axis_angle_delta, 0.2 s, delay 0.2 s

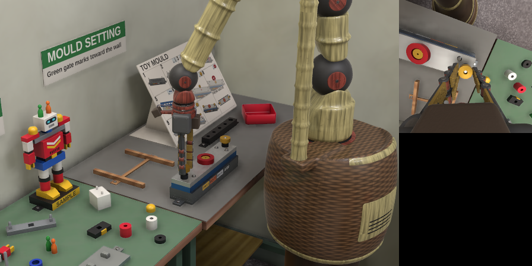R 270 361 117, 1 0 -100, -63 78 0, 33. Base. Camera -1071 1474 1017, 68 -60 -42, -66 -75 0

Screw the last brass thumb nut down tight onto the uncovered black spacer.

position: 0.0 0.0 -0.3; rotation: 0.02 -0.01 -1.00 2.8; gripper: 2.3
base: 0.0 0.0 0.0
